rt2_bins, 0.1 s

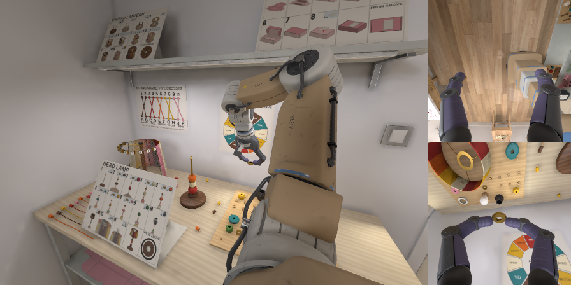R 141 -718 293, -12 -40 -91, 96 -28 -1, 19, tips 0 -19 130, 0 17 131. L 436 362 296, 0 0 -100, 0 -100 0, 126, tips 0 75 146, 0 -74 147. Base. Head -69 19. Camera 56 -88 593, 34 -88 -33, -93 -36 0

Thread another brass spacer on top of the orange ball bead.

0 146 123 131 128 128 148 246 128 128 128 128 128 128 128 128 128 128 128 128 0 128 128 128 128 128 128 128 128 128 128 128
